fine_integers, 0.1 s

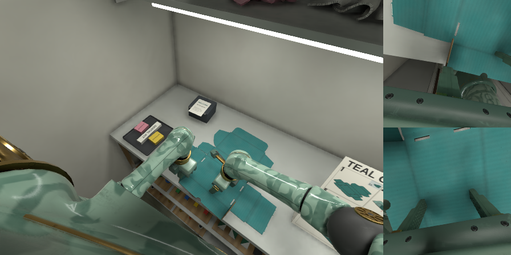R 388 84 866, 3 21 -98, 99 -15 0, 87. L 315 220 924, -7 1 -100, -16 -99 1, 0. Base. Camera 86 38 1550, 56 32 -76, 50 -87 0
38783,8367,86644,-22706,-19474,-2475,8707,31507,22013,92408,31293,-2482,-1152,0,0,0,0

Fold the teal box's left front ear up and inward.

38568,8328,85636,-22601,-19556,-2449,8750,29165,22499,91977,31266,-2483,-1067,0,-11,-14,-3
